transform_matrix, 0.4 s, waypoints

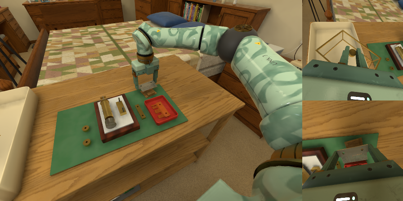R 626 -269 863, 0 0 -100, 0 -100 0, 89. L 608 324 994, 74 -36 -57, -44 -90 0, 21. Base. Head -31 45. Camera 205 -42 1226, 60 -36 -71, -52 -86 0
right matrix: 1.000 0.004 0.004 0.626 0.004 -1.000 0.001 -0.269 0.004 -0.001 -1.000 0.863; gripper: 0.089
left matrix: 0.512 -0.443 0.736 0.608 -0.253 -0.897 -0.363 0.324 0.821 0.000 -0.571 0.994; gripper: 0.021
base: 0.000 0.000 0.000
head: -0.543 0.787

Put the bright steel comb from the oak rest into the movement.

right matrix: 0.772 -0.635 0.003 0.599 -0.635 -0.772 -0.001 -0.209 0.003 -0.001 -1.000 0.914; gripper: 0.080
left matrix: 0.511 -0.443 0.736 0.608 -0.253 -0.897 -0.364 0.325 0.821 0.000 -0.570 0.994; gripper: 0.000
